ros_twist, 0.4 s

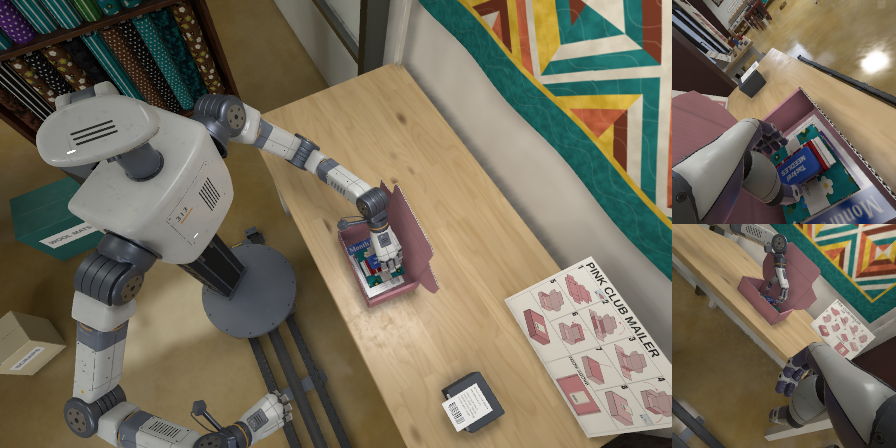R 441 -329 957, 8 15 -98, 46 87 17, 16, tips 9 10 125, 20 40 114, 5 42 112, -11 44 112, -28 57 109. L 552 169 875, 5 3 -100, -71 71 -1, 61, tips 15 -8 124, 21 -85 126, 4 -84 125, -12 -85 122, -27 -88 110. Base. Camera 592 -228 2021, -18 36 -92, 92 39 -2

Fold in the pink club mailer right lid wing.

right_twist: {linear: {x: 0.000, y: 0.000, z: 0.000}, angular: {x: 0.00, y: 0.00, z: 0.00}}
right_gripper: {position: 0.016}
right_thumb: {thumb_x: 0.000, thumb_y: 0.000, thumb_z: 0.000}
right_index: {index_x: 0.000, index_y: 0.000, index_z: 0.000}
right_middle: {middle_x: 0.000, middle_y: 0.000, middle_z: 0.000}
right_ring: {ring_x: 0.000, ring_y: 0.000, ring_z: 0.000}
right_little: {little_x: 0.000, little_y: 0.000, little_z: 0.000}
left_twist: {linear: {x: -0.118, y: 0.017, z: 0.128}, angular: {x: -0.18, y: -0.06, z: -0.33}}
left_gripper: {position: 0.061}
left_thumb: {thumb_x: 0.000, thumb_y: 0.000, thumb_z: 0.000}
left_index: {index_x: 0.000, index_y: 0.000, index_z: 0.000}
left_middle: {middle_x: 0.000, middle_y: 0.000, middle_z: 0.000}
left_ring: {ring_x: 0.000, ring_y: 0.000, ring_z: 0.000}
left_little: {little_x: 0.000, little_y: 0.000, little_z: 0.000}
cmd_vel: {linear: {x: 0.000, y: 0.000}, angular: {z: 0.000}}
